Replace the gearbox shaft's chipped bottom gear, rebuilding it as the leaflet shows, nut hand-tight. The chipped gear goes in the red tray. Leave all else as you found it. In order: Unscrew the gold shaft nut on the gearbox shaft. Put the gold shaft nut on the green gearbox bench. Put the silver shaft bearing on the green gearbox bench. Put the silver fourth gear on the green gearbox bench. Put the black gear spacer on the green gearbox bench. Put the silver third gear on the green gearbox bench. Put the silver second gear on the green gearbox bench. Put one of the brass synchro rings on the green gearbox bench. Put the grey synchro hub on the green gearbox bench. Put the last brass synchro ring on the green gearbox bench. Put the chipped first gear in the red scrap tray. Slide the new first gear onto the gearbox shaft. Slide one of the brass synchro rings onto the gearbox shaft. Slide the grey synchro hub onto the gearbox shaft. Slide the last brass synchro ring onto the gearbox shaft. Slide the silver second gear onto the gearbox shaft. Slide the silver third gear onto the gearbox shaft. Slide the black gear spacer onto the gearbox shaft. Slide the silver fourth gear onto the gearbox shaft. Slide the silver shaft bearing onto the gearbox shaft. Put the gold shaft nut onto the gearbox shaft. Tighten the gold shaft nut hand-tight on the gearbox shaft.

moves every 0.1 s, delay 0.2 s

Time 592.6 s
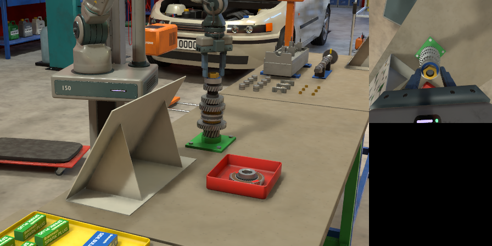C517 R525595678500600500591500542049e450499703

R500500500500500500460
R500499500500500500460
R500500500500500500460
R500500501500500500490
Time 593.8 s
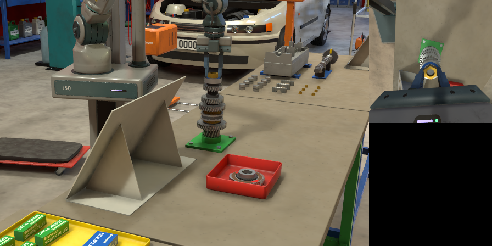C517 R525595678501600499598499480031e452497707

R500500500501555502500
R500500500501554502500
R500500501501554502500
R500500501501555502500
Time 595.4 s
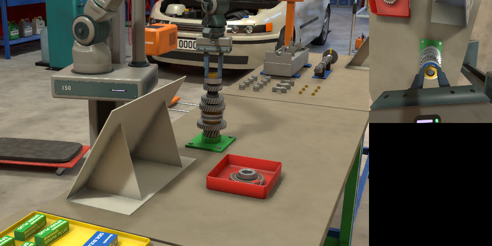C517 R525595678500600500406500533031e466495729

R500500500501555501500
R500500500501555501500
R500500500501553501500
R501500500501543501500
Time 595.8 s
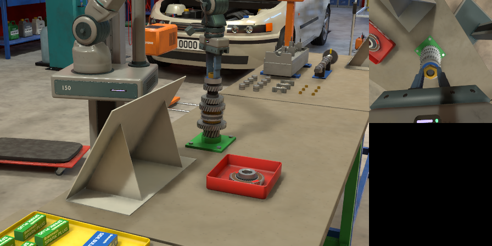C517 R525595679501600500469501595031e471496735

R501500499501531501500
R501500499501518501500
R500500499500509500490
R499500499500504500490
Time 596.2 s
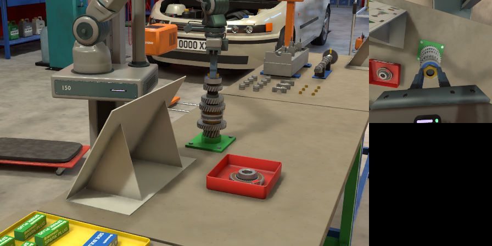C517 R525595679500600500512500599033e473497737

R499500500500503500490
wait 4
R498500500
hold
hold
R498500500500503500517
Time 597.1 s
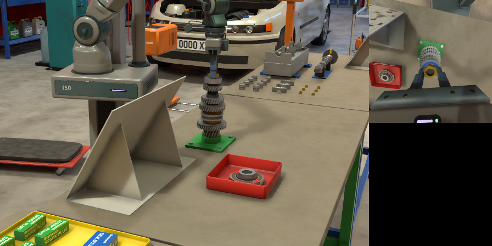C517 R526595679500600500515500599033e473497738

hold
hold
hold
R500497500
R500491500
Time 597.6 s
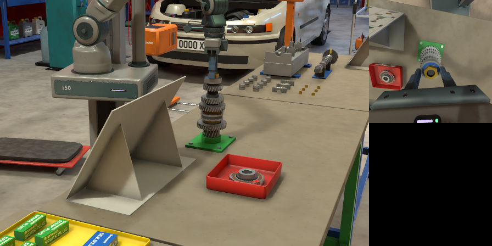C517 R525595678501600500517500599050e473497738

R499481501
R496471503e491490508
R488467508500500500520
R478470516
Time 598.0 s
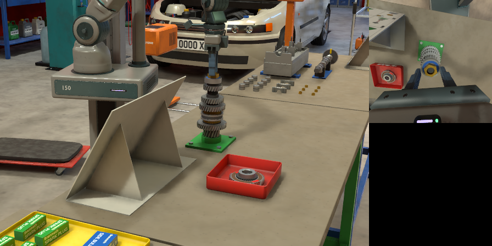C517 R525589679501600500518500598050e470494740

R469475521501500500536
R465479524
R466482524500500501515
R469484522
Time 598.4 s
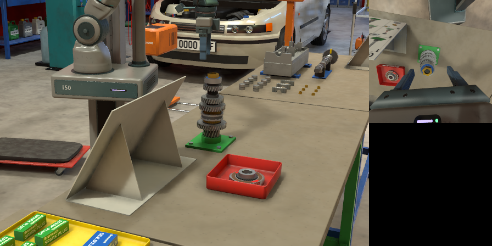C517 R516578685501600500518500598088e461487745

R475487517500500501506
R482491512
R490495507
R496498503
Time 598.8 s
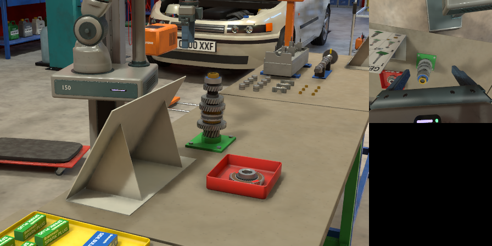C517 R502571695501600500518500598109e442478750

hold
hold
hold
hold
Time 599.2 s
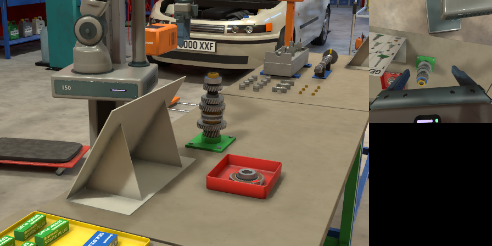C517 R501570696500600500518500598109e441477751

hold
R501499500
hold
hold
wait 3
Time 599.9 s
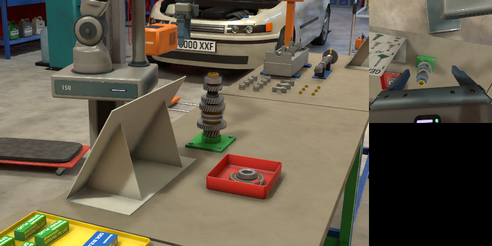C517 R501570696500600500518500598109e441477751

hold
hold
hold
hold
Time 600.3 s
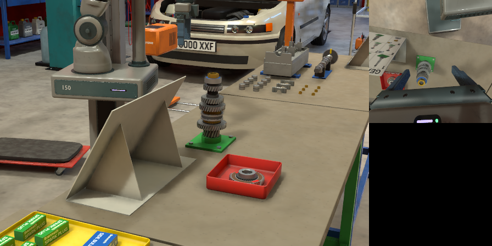C517 R501570696500600500518500598109e441477751

hold
hold
hold
hold
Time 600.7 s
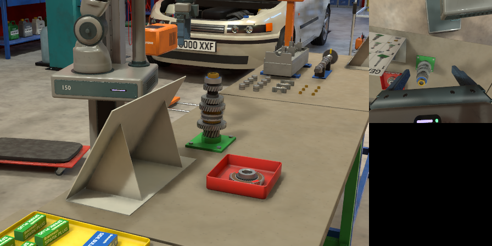C517 R501570696500600500518500598109e441477751

done
